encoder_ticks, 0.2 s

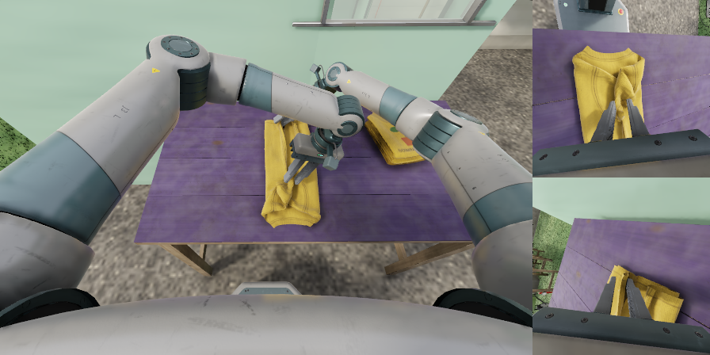R joints 65 23 -75 59 -76 59 10, 758 -55 34, 7 66 -75, 21 -75 -63, 25. L joints 85 -8 -108 86 89 -93 -82, 487 -82 60, -3 35 -94, -4 94 35, 25. Torso joints 738. Base. Head 0 58. Camera 126 -2 649, 53 0 -85, 0 -100 0
2788,2314,1199,2716,1185,2714,2162,25,3014,1962,823,3031,3064,990,1112,25,738,0,0,2048,2048,2707

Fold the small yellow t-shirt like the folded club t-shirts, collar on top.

2816,2312,1183,2704,1171,2763,2093,25,3035,2014,854,3075,3085,1012,1199,28,739,0,0,2048,2048,2707
